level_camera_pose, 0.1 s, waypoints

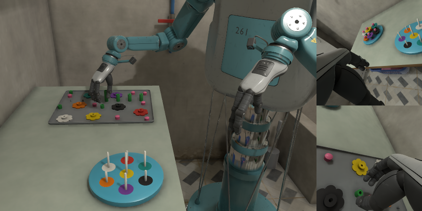R -212 458 985, 0 100 0, -63 0 -78, 34, tips 15 22 124, 24 71 126, 7 71 125. L 213 299 548, 0 100 0, 69 0 72, 96, tips 15 12 123, 21 -106 124, 4 -106 125. Base. Camera 1290, 1 44 90, 100 -2 0
R447615496500600500437500422034t500500500i500500500m500500500 L553575387500600500569500572096t500500500i500500500m500500500 B500500500

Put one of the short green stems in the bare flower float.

hold
